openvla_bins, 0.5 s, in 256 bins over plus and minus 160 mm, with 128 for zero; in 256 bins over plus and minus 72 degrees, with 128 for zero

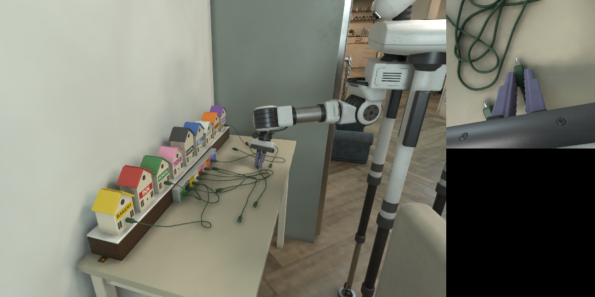R 174 81 1375, -24 97 -4, -86 -19 48, 12. Base. Camera 642, -3 -92 -40

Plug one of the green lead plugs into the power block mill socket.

101 88 121 129 155 139 0 128 128 128
